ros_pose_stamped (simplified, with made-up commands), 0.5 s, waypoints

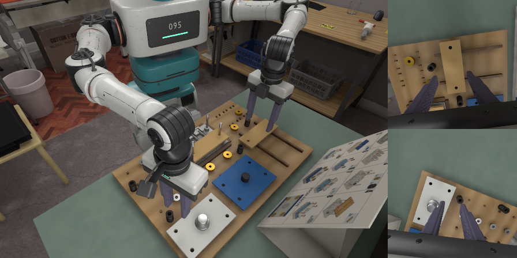R 638 -257 103, 0 0 -100, -91 -42 0, 38. L 500 129 93, 0 0 -100, 98 21 0, 72. Base. Camera 890 -369 619, -62 38 -69, 51 86 1
right_pose: {position: {x: 0.6382, y: -0.2575, z: 0.1031}, orientation: {x: -0.844, y: 0.536, z: -0.001, w: 0.001}}
right_gripper: {position: 0.0378}
left_pose: {position: {x: 0.4997, y: 0.1291, z: 0.0928}, orientation: {x: 0.627, y: 0.779, z: 0.000, w: 0.002}}
left_gripper: {position: 0.0719}
base: {forward: 0.0000, left: 0.0000, turn_left: 0.000}

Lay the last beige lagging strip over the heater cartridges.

right_pose: {position: {x: 0.6382, y: -0.2577, z: 0.1030}, orientation: {x: -0.844, y: 0.536, z: -0.001, w: 0.001}}
left_pose: {position: {x: 0.5014, y: 0.1400, z: 0.0718}, orientation: {x: 0.628, y: 0.779, z: 0.001, w: 0.002}}
